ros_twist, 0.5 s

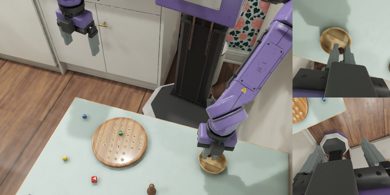R 533 -213 220, 0 0 -100, 0 -100 0, 94. L 602 266 57, 1 0 -100, 35 -93 0, 15. Camera 1007 275 778, -55 -30 -78, -48 88 0

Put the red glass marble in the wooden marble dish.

right_twist: {linear: {x: 0.000, y: 0.000, z: 0.000}, angular: {x: 0.00, y: 0.00, z: 0.00}}
right_gripper: {position: 0.094}
left_twist: {linear: {x: -0.002, y: 0.013, z: -0.012}, angular: {x: 0.00, y: 0.01, z: 0.01}}
left_gripper: {position: 0.011}
